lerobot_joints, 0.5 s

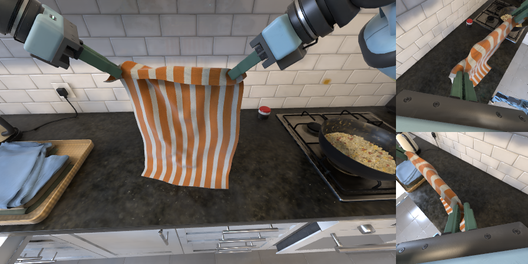R joints 114 39 -57 111 91 -82 21, 466 -85 1297, 45 54 -72, 80 -60 5, 10. L joints 127 58 -75 110 108 -72 -3, 470 184 1299, 44 -54 -72, -85 -50 -14, 3. Torso joints 481. Base. Head 0 42. Camera 143 0 1410, 74 0 -67, 0 -100 0
{"right_j1.pos": 113.7, "right_j2.pos": 39.4, "right_j3.pos": -57.4, "right_j4.pos": 111.4, "right_j5.pos": 91.5, "right_j6.pos": -81.9, "right_j7.pos": 21.4, "right_grip.pos": 10, "left_j1.pos": 127.0, "left_j2.pos": 57.7, "left_j3.pos": -74.7, "left_j4.pos": 110.4, "left_j5.pos": 107.7, "left_j6.pos": -72.1, "left_j7.pos": -3.1, "left_grip.pos": 2, "t1.pos": 481.1, "forward.pos": 0.0, "left.pos": 0.0, "turn_left.pos": 0.0, "pan.pos": 0.0, "tilt.pos": 41.9}

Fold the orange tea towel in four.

{"right_j1.pos": 119.2, "right_j2.pos": 38.7, "right_j3.pos": -53.5, "right_j4.pos": 112.5, "right_j5.pos": 98.0, "right_j6.pos": -86.6, "right_j7.pos": 26.2, "right_grip.pos": 5, "left_j1.pos": 132.8, "left_j2.pos": 58.6, "left_j3.pos": -71.4, "left_j4.pos": 111.4, "left_j5.pos": 114.0, "left_j6.pos": -77.5, "left_j7.pos": 0.7, "left_grip.pos": 0, "t1.pos": 482.1, "forward.pos": 0.0, "left.pos": 0.0, "turn_left.pos": 0.0, "pan.pos": 0.0, "tilt.pos": 41.9}
